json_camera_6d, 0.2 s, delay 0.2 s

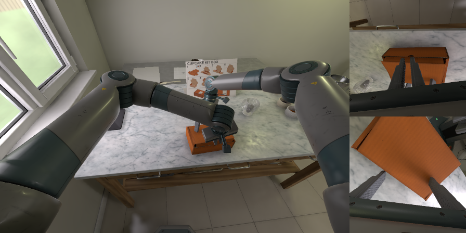R 171 56 791, -10 87 49, -72 28 -64, 120. L 210 122 645, 24 45 86, -94 32 9, 14. Base. Camera 1579, 0 -71 -70
{"right": {"position": [0.171, 0.056, 0.791], "rotation": [0.690, 0.412, -0.595, -0.718, 0.281, -0.637], "gripper": 0.120}, "left": {"position": [0.210, 0.122, 0.645], "rotation": [0.235, 0.834, -0.500, -0.942, 0.322, 0.092], "gripper": 0.014}, "base": [0.000, 0.000, 0.000]}

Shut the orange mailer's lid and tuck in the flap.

{"right": {"position": [0.171, 0.068, 0.801], "rotation": [0.684, 0.415, -0.600, -0.724, 0.279, -0.631], "gripper": 0.120}, "left": {"position": [0.142, 0.109, 0.629], "rotation": [0.459, 0.769, -0.444, -0.814, 0.564, 0.135], "gripper": 0.014}, "base": [0.000, 0.000, 0.000]}
